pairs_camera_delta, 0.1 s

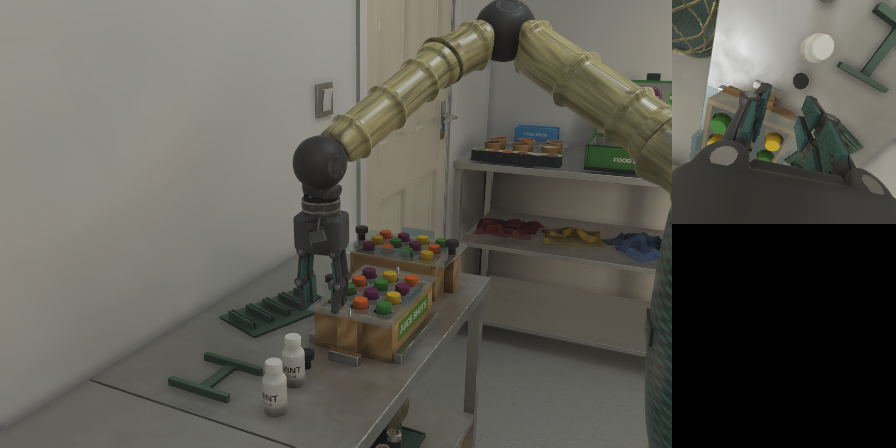R -21 123 1113, 2 95 30, -94 -8 32, 42. Base. Camera 1399, -1 -95 -30

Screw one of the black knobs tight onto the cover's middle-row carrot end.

position x=-25 y=+41 z=+0 rotation rx=-0.3 ry=-2.1 rz=+0.0 | base forward=+0 left=+0 turn_left=+0.0
